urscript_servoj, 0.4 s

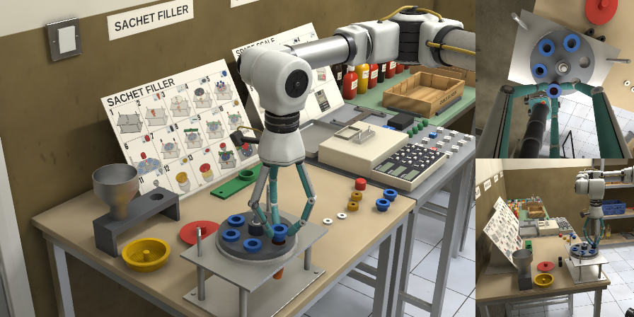R joints 84 60 -86 105 -94 89 -5, 470 -248 157, 0 0 -100, -64 -76 0, 26, tips 0 -21 199, 16 9 199, -17 10 199. Torso joints 429. Base. Camera 371 715 776, 16 -88 -44, -98 -18 -1
servoj([1.4629, 1.0505, -1.4943, 1.8402, -1.6362, 1.5599, -0.0829])
rq_move(216)
set_thumb([0.000, -0.021, 0.199])
set_index([0.016, 0.009, 0.199])
set_middle([-0.017, 0.010, 0.199])
set_torso([0.429])
set_base([0.000, 0.000, 0.0000])

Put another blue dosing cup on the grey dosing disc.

servoj([1.4484, 1.0543, -1.4998, 1.8386, -1.6476, 1.5441, -0.0876])
rq_move(238)
set_thumb([0.000, -0.006, 0.195])
set_index([-0.002, -0.003, 0.191])
set_middle([0.000, -0.002, 0.192])
set_base([0.000, 0.000, -0.0001])
